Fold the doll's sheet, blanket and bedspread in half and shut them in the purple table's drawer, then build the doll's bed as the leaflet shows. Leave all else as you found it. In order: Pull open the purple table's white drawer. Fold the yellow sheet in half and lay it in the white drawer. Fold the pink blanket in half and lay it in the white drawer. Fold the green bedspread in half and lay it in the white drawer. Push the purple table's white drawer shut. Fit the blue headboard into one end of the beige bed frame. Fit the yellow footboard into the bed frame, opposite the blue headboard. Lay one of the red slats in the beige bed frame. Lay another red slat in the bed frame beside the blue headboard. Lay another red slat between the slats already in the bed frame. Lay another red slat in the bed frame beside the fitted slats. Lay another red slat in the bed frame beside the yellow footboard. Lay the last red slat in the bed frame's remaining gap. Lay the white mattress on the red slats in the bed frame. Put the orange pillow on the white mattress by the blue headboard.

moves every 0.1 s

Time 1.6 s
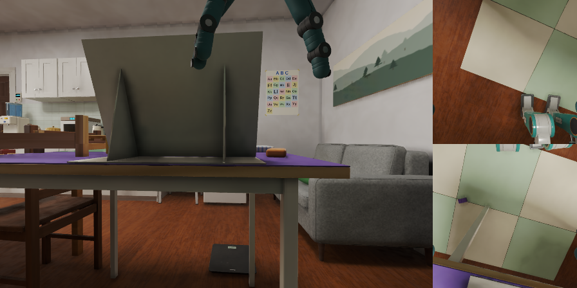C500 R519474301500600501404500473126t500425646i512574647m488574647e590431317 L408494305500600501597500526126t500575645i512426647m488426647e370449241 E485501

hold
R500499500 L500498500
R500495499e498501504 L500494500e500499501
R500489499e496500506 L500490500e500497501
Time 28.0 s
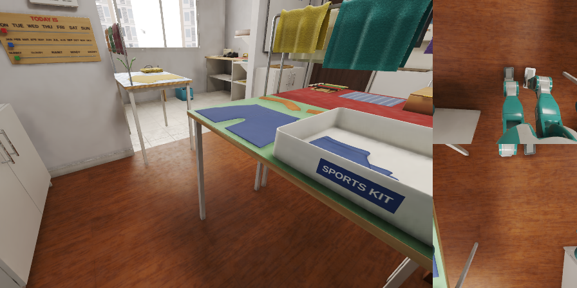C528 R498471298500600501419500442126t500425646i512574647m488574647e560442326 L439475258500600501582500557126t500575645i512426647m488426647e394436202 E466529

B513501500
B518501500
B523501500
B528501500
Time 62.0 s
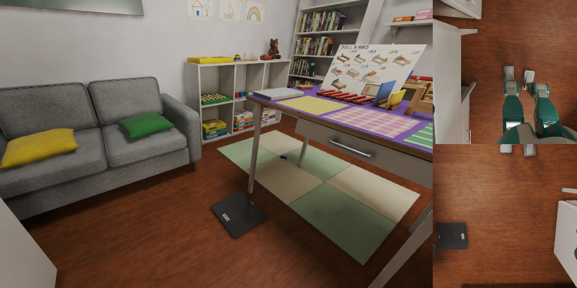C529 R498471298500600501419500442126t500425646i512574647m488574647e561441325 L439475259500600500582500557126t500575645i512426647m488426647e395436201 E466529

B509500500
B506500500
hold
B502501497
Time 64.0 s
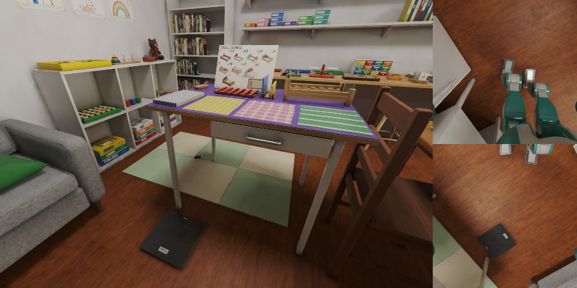C528 R498471298500600501419500442126t500425646i512574647m488574647e559442326 L439475258500600500582500557126t500575645i512426647m488426647e397436197 E466529

B547517415
B547517415
B548517414
B547517416
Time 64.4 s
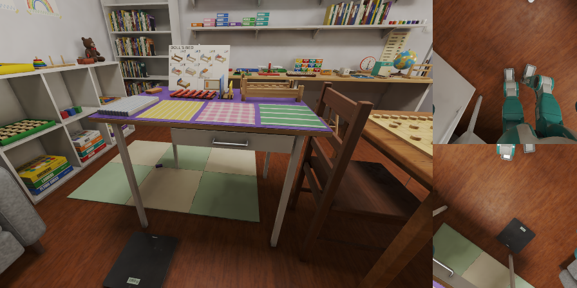C528 R498471298500600501419500442126t500425646i512574647m488574647e559441326 L439475258500600500582500557126t500575645i512426647m488426647e397436197 E466529

B547517416
B546517417
B545516419
B543516423
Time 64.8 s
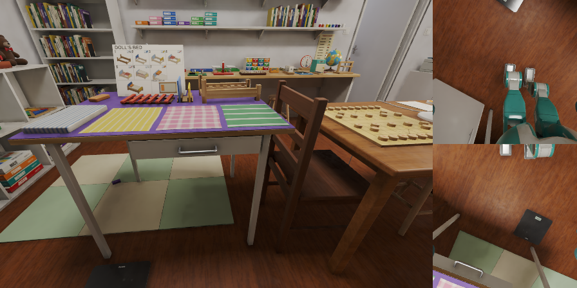C528 R498471298500600501419500442126t500425646i512574647m488574647e559441326 L439475259500600500582500557126t500575645i512426647m488426647e397436197 E466529

B541515425
B539514429
B537514433
B534513438
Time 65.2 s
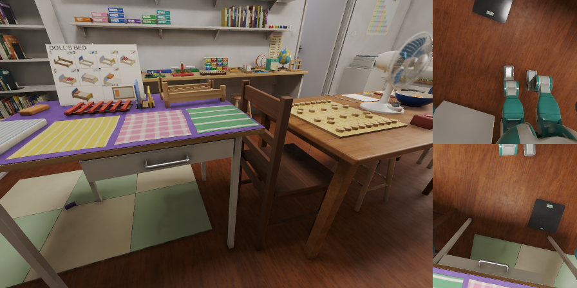C528 R498471298500600501419500442126t500425646i512574647m488574647e560441326 L439475258500600500582500557126t500575645i512426647m488426647e394436202 E466529

B531512443
B528511448
B525510454
B522509460
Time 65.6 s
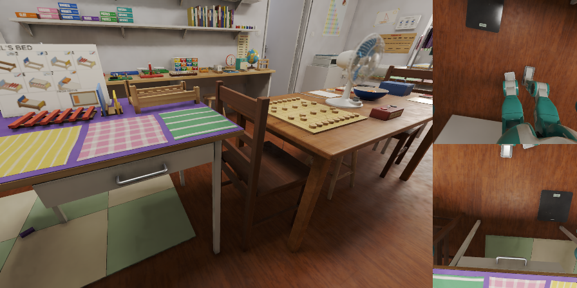C528 R498471298500600501419500442126t500425646i512574647m488574647e560441326 L439475259500600500582500557126t500575645i512426647m488426647e395436199 E466529

B518508467
B514507473
B511505480
B508503487
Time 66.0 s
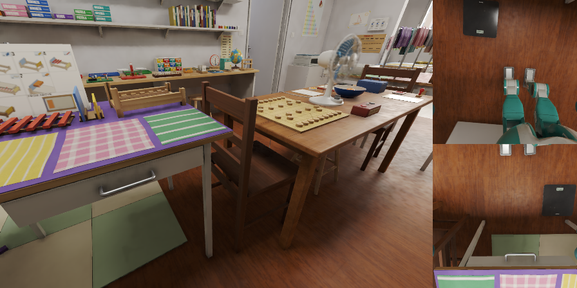C528 R498471298500600501419500442126t500425646i512574647m488574647e560441326 L439475258500600500582500557126t500575645i512426647m488426647e395436201 E466529

B504501493
hold
hold
hold
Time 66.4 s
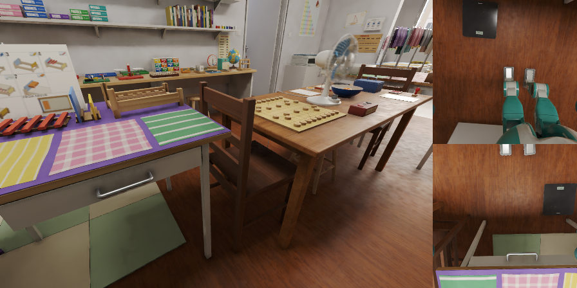C528 R498471298500600501419500442126t500425646i512574647m488574647e560442326 L439475258500600500582500557126t500575645i512426647m488426647e394436202 E466529

hold
hold
hold
hold
hold
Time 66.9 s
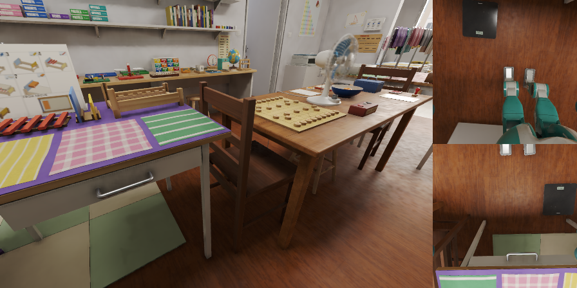C528 R498471298500600501419500442126t500425646i512574647m488574647e560441326 L439475258500600500582500557126t500575645i512426647m488426647e394436202 E466529

E512499
E538497
E572494
E601492
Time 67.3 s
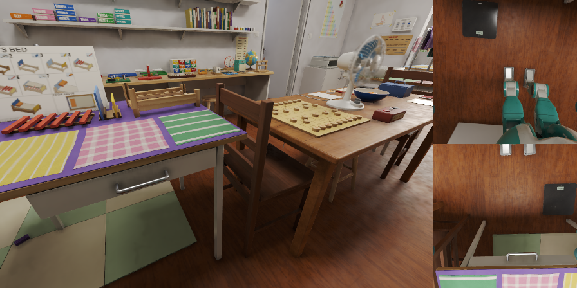C528 R506471298500600501412500453126t500425646i512574647m488574647e572442318 L443475267500600500589500546126t500575645i512426647m488426647e391436216 E473528

E614491
E607492
E580494
hold
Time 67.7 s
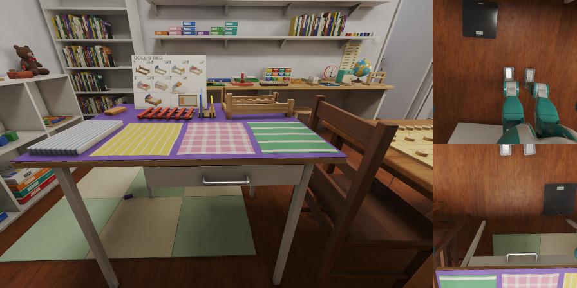C526 R536472290500600501400500496126t500425646i512574647m488574647e604442280 L465476289500600500600500502126t500575645i512426647m488426647e396437267 E499526

hold
hold
hold
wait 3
B501501500
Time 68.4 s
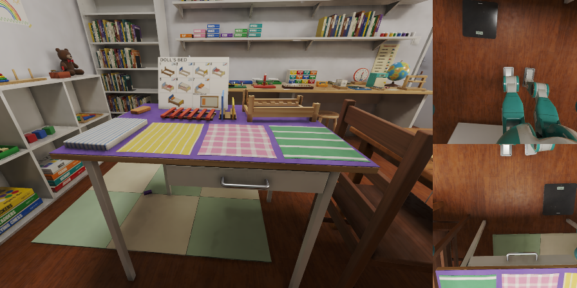C526 R540472288500600501400500503126t500425646i512574647m488574647e607442273 L470476292500600500600500495126t500575645i512426647m488426647e399437274 E503526

B504505500
B509510499
B515516498
B520522498
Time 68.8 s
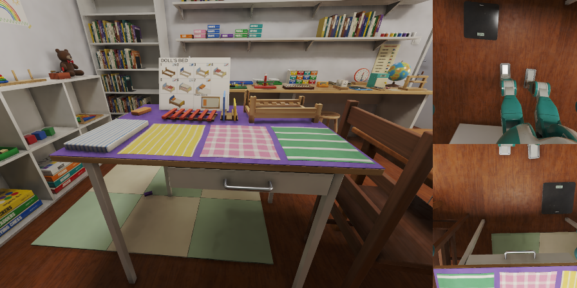C525 R540472288500600501400500503126t500425646i512574647m488574647e607443273 L470476292500600501600500495126t500575645i512426647m488426647e399437275 E503526

B523527498
B526530497
B529533497
B531535497
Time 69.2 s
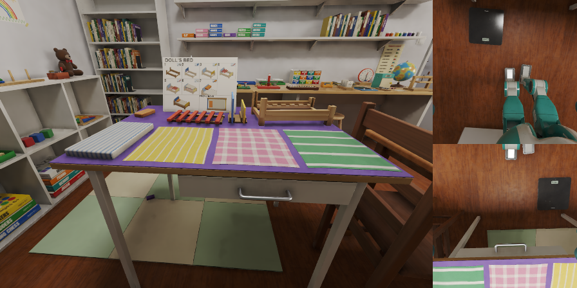C526 R540472288500600501400500503126t500425646i512574647m488574647e607443273 L470476292500600501600500495126t500575645i512426647m488426647e399437274 E503526

B533536497
B533536497
B531535497
B529533497
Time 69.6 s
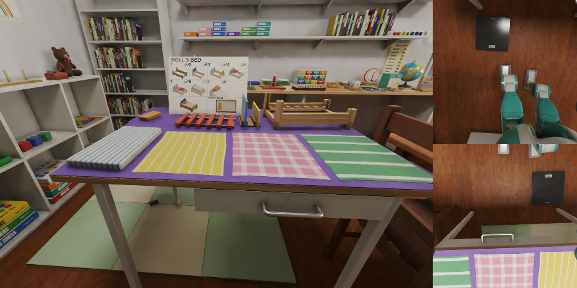C526 R540472288500600501400500503126t500425646i512574647m488574647e607442272 L470476292500600500600500495126t500575645i512426647m488426647e399437274 E503526

B527530497
B523526497
B519522498
B515517499
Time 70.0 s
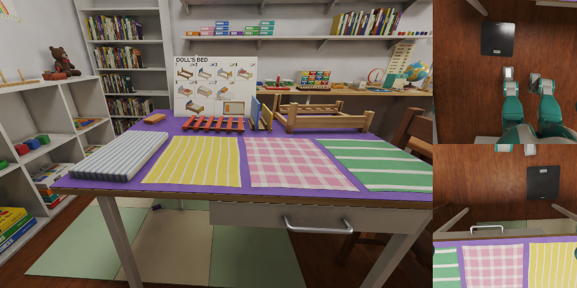C526 R540472288500600501400500503126t500425646i512574647m488574647e607442272 L470476292500600500600500495126t500575645i512426647m488426647e400437274 E503526

B510511499
B505505499
hold
hold
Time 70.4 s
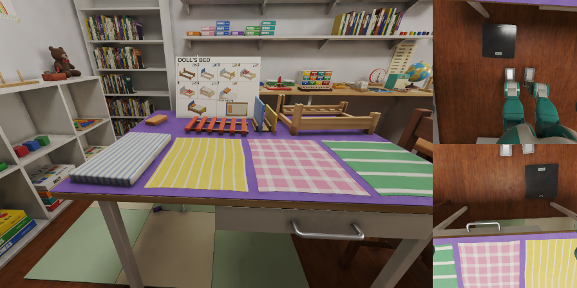C526 R540472288500600501400500503126t500425646i512574647m488574647e607442273 L470476292500600500600500495126t500575645i512426647m488426647e399437274 E503526

hold
hold
hold
hold
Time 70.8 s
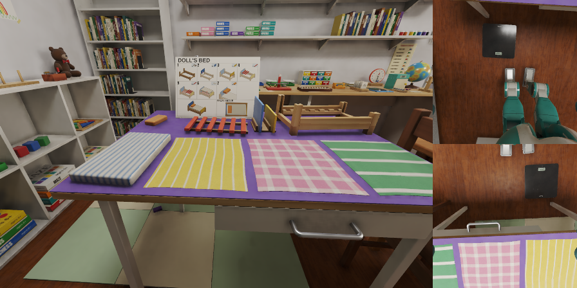C526 R540472288500600501400500503126t500425646i512574647m488574647e607442273 L470476292500600500600500495126t500575645i512426647m488426647e399437274 E503526

hold
R501501500500499500500t500501500i500499500m500499500
R501503500t500510500i500490500m500490500e502496497
R502507501501497499500t500512500i500488500m500488500e504495495
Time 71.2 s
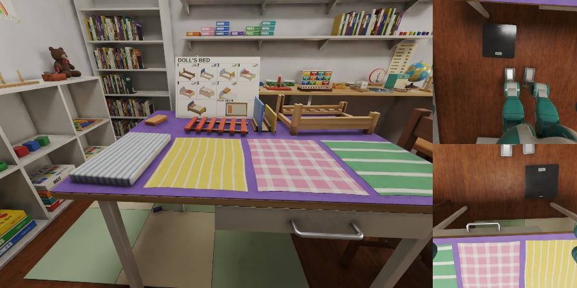C526 R540473288500600501400500502120t500430646i512568647m488568647e607442272 L470476292500600500600500495126t500575645i512426647m488426647e399437274 E503526

R503509501502495498500t500511500i500489500m500489500e504496495
R504512501502493498500t500508499i500490499m500490499e505496495
R505516501502492498500t500507500i500489500m500489500e507497494
R506520501502490498500t500506500i500489500m500489500e506502496
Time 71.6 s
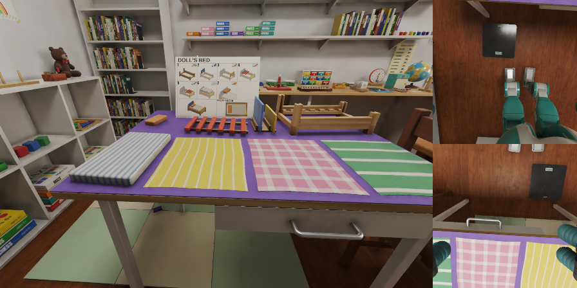C526 R542478289503600503400503493098t500441646i512556647m488556647e610440270 L470476292500600500600500495126t500575645i512426647m488426647e399437274 E503526

R507521502503489497500t500506500i500488500m500488500
R508526502503487496500t500507500i500489500m500489500
R508528502504486496500t500508500i500489500m500489500
R509530502504485496500t500508500i500488500m500488500
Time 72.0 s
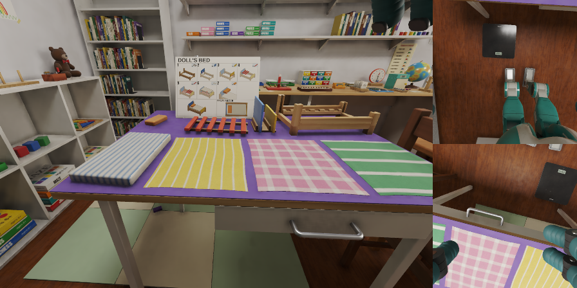C526 R546490290508599510405510472075t500450646i512542647m488542647e612445269 L470476292500600500600500495126t500575645i512426647m488426647e399437274 E503526

R510531502504485496500t500508500i500488500m500488500
R510531502504484496500t500509500i500495500m500495500
R510530502504484496500t500509500i500495500m500495500
R510531502504484496500t500510500i500497500m500497500
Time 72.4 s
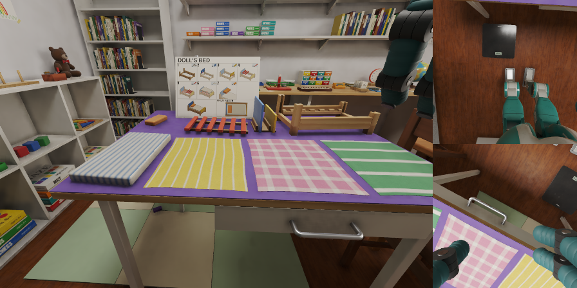C526 R549502291510598517413517454059t500458646i512534647m488534647e616452268 L470476292500600500600500495126t500575645i512426647m488426647e399437274 E503526

R510531502504485495500t500500499i500498500m500498500
R510531502504485495500t500507499i500492499m500492499
R510530502504484496500t500504500i500499500m500499500
R510531502504484496500
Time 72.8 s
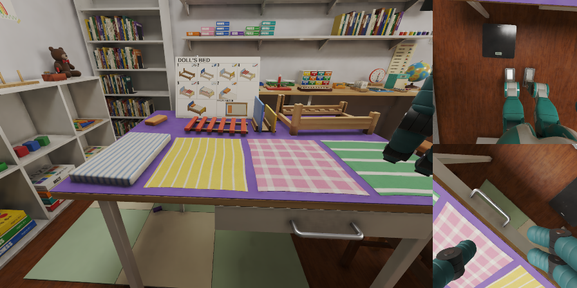C526 R554517292512596526430526434046t500466645i512529647m488529647e620459266 L470476292500600500600500495126t500575645i512426647m488426647e399437274 E503526

R510531502505485496500t500503500i500499500m500499500
R510531502505485496500t500502500i500501500m500501500
R510531502504484496500
R510531502504484495500
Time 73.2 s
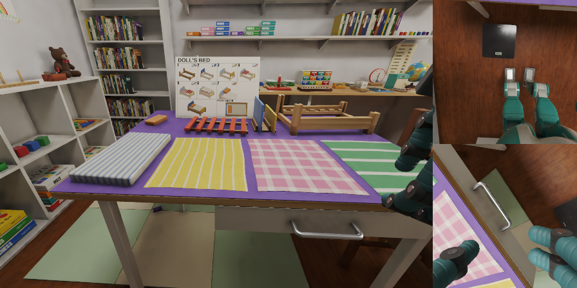C526 R558530294510593535448535422045t500468645i512530647m488530647e625466262 L470476292500600500600500495126t500575645i512426647m488426647e399437274 E503526

R510530502504485495500
R510530502504485496500
R510531502504484496500
R511531502504484496500
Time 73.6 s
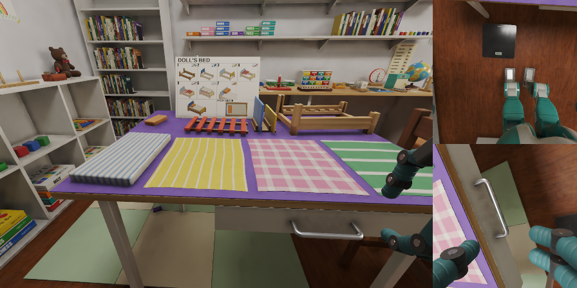C526 R562543295507590542470542414045t500468645i512530647m488530647e628472257 L470476292500600500600500495126t500575645i512426647m488426647e399437274 E503526

R511531502504484496500
R510531502504485496500
R510530502505485495500
R508528502508488496500
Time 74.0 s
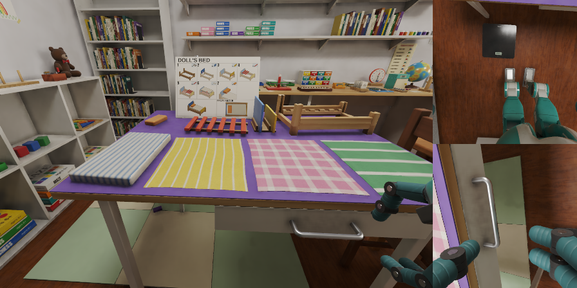C526 R566556297503587550493550414045t500468645i512530647m488530647e632478251 L470476292500600500600500495126t500575645i512426647m488426647e399437274 E503526

R506525503511493497500
R502523503514497498500
R501521503516499499500
R500520503517499500500
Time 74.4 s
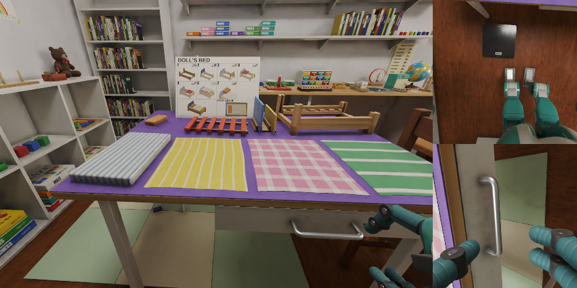C526 R568566298503575567497567425045t500468645i512530647m488530647e632488247 L470476292500600500600500495126t500575645i512426647m488426647e399437274 E503526

R500520504517500500500
R499519504517500499500
R499518503516500499500
R500517503515499499500
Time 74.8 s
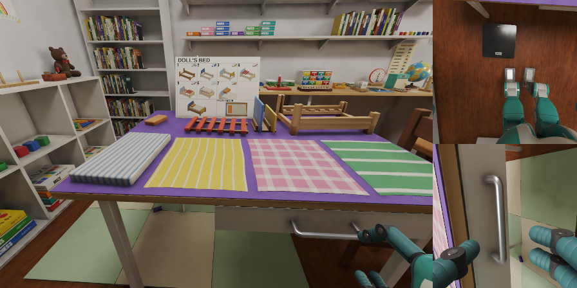C526 R568573300503559581498581441045t500468645i512530647m488530647e630502242 L470476292500600500600500495126t500575645i512426647m488426647e399437274 E503526

R500516503514499499500
R500513503512500500500
R500511502510500500500
R500509502507500499500
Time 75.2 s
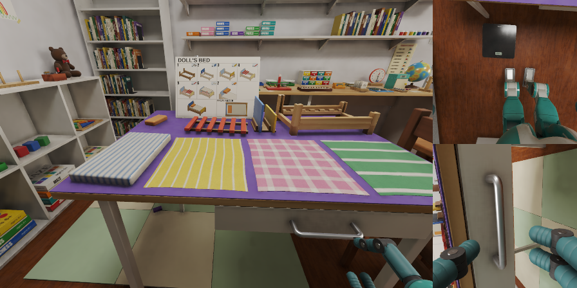C526 R568579302503542590499591458045t500468645i512530647m488530647e626511238 L470476292500600500600500495126t500575645i512426647m488426647e399437274 E503526

R499507501506500499500
R500505501504500500500
R500503500502500500500
hold
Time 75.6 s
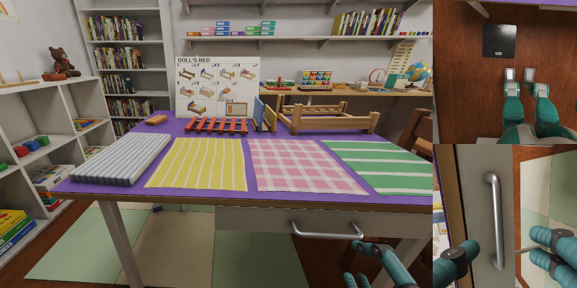C526 R568580303503538593499593462045t500468645i512530647m488530647e625514237 L470476292500600500600500495126t500575645i512426647m488426647e399437274 E503526

hold
hold
R500501502t500505500i500495500m500495500
R500502504
R500502505t500505500i500495500m500495500
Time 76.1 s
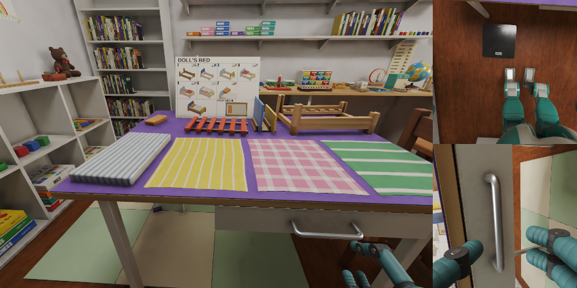C526 R568581304503538593499593462037t500472645i512526647m488526647e624515238 L470476292500600500600500495126t500575645i512426647m488426647e399437274 E503526

R500501505t500502500i500498500m500498500
R500501506t500509497i500493498m500493498
R500502506t500501500i500499500m500499500
R501502505t500507498i500494498m500494498
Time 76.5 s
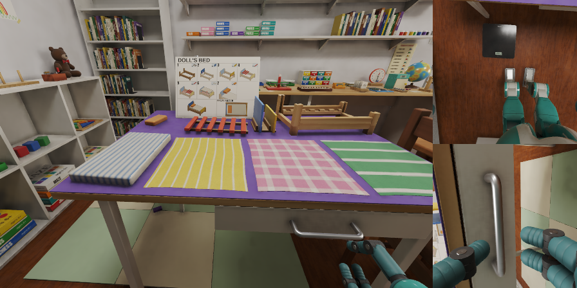C526 R568581306503538593499593462028t500478644i512522646m488522646e624515239 L470476292500600500600500495126t500575645i512426647m488426647e399437274 E503526

R501502505t500497502i500502501m500502501
R500502505t500498501
R500502505
R500502506
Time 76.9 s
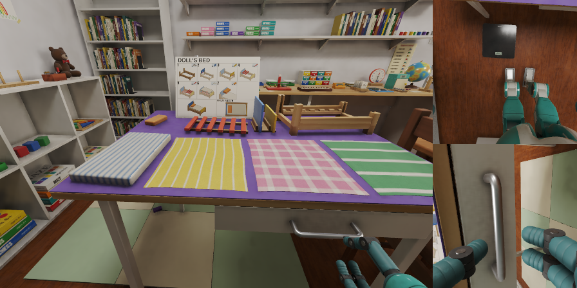C526 R568582308503538593499593462031t500475645i512524647m488524647e623515240 L470476292500600500600500495126t500575645i512426647m488426647e399437274 E503526

R501502506
R501502505
R500502505
R500502506
